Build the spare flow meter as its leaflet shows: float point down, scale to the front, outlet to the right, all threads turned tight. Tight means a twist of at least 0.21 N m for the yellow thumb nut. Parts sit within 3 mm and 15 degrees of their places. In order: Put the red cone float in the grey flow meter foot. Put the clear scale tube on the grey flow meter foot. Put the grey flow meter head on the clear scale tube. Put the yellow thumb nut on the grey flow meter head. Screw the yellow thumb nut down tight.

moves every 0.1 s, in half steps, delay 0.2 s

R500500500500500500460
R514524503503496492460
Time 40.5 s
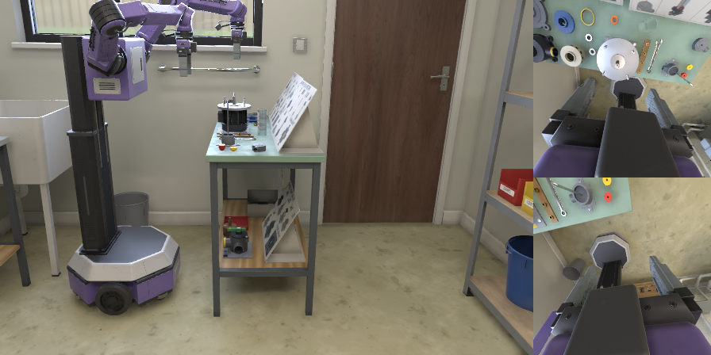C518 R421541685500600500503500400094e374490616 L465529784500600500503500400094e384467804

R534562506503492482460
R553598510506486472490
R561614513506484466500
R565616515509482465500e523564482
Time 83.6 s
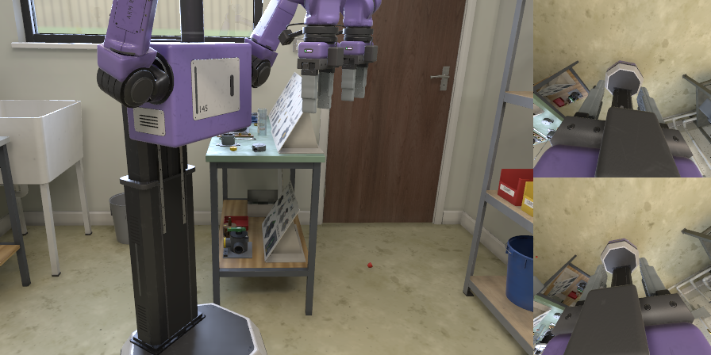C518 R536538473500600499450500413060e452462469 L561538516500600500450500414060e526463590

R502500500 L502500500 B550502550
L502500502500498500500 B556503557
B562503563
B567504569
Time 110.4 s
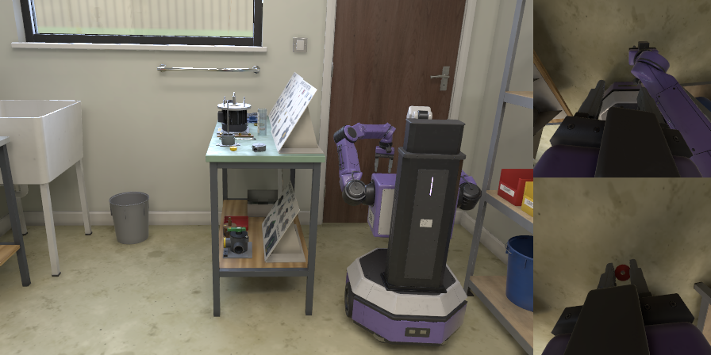C518 R678750810501600509600500496028e709634758 L660673805500600500597500475060e596614751

R500468500e500466500 L500468500e500466500
R500460500e500458500 L500460500e500458500
R500452500e500450500 L502450500e500452500
R500444500e500444498 L500444500e500446500
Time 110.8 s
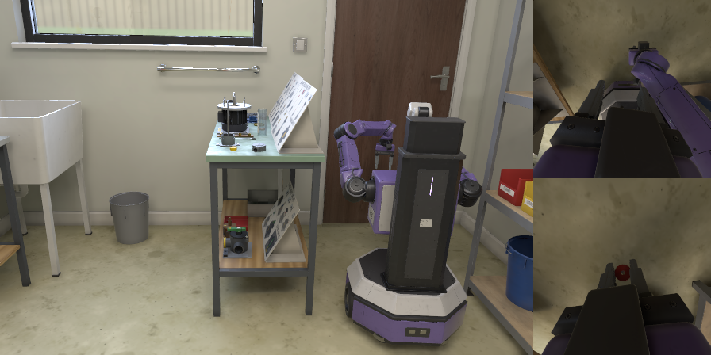C518 R678746810501600509600500495028e709629758 L660668805500600500597500475060e596609751

R500436500e502440496 L500438500e502444498
R500436500e502440496 L500438498e502444496
R500440500e502442496 L500440498e502446498
R500446500e500446500 L500444500e500448500
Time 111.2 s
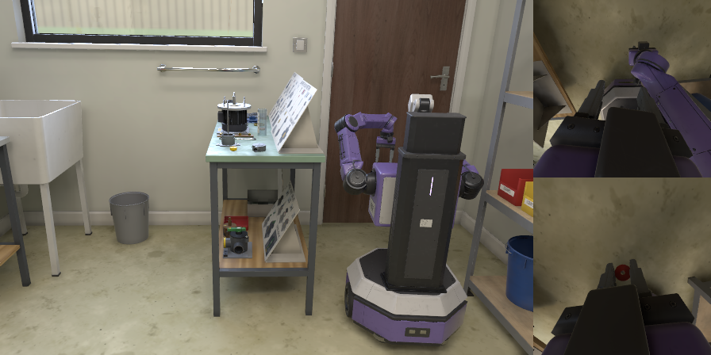C518 R678735810501600509600500496028e709619758 L660658805500600500597500475060e596599751

R500446500e500446500 L500444502e500448500
R500446500e502446500 L500446500e500448500
R500448500e500448500 L500450500e500448500
R500448500e500448500 L500450500e500448500
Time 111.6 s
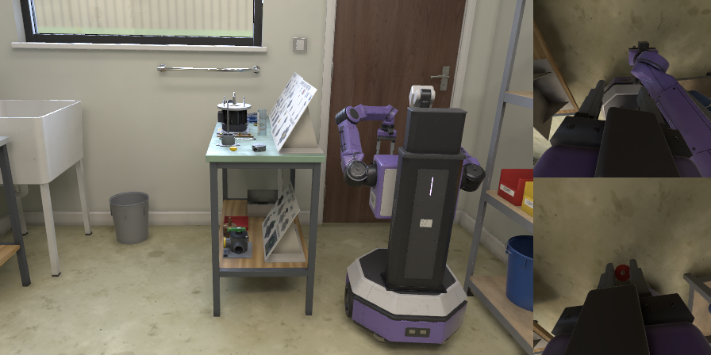C518 R678724810501600509600500496028e709609758 L660647805500600500597500475060e596590750

R500448500e500448500 L500448500e500448500
R500448500e500448500 L500448500e500448500
R500446500e500446500 L500446498e500448500
R500448500e500448500 L500448500e500448500
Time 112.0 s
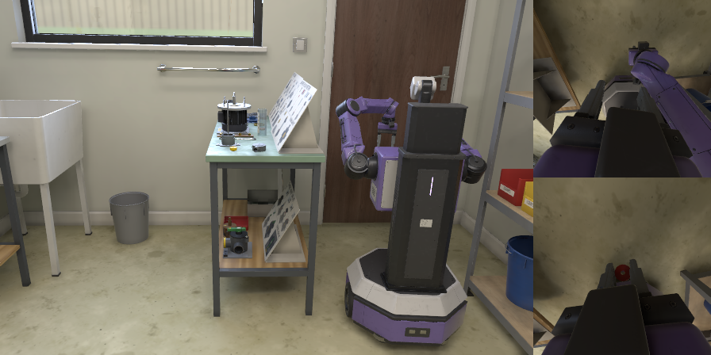C518 R678716810501600509600500496028e709600758 L660639805500600500597500475060e596581750

R500450500e500448500 L500450500e500448500
R500448500e500448500 L500448500e500448500
R500448500e500448500 L500448500e500448500
R500448500e500448500 L500448500e500448500
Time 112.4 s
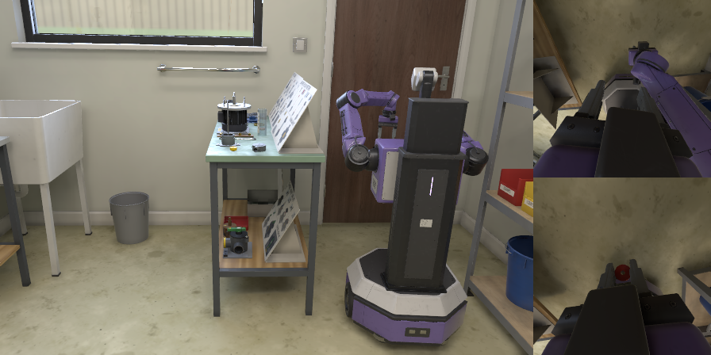C518 R678707810501600509600500495028e709591758 L660630805500600500597500475060e596572750

R500450500e500448500 L500450500e500448500
R500446500e500446500 L500446500e500448500
R500446500e500446500 L500448500e500448500
R500444500e502446498 L500444500e500448500
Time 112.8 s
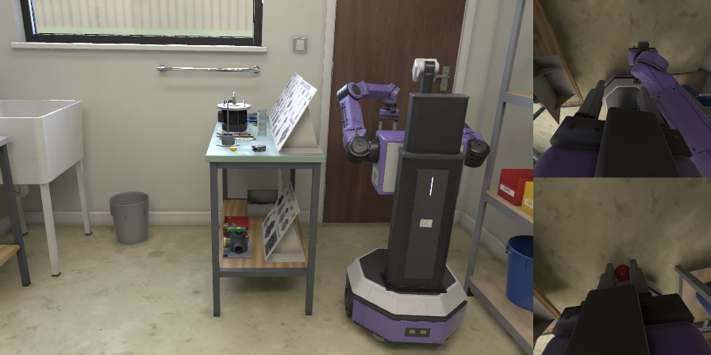C518 R678697810501600509600500496028e709582758 L660620805500600500597500475060e596563750

R500448500e502448500 L500448500e500448500
R500450500e500448500 L500450500e500448500
R500448500e500448500 L500448500e500448500
R500450500e500448500 L500450498e500450500
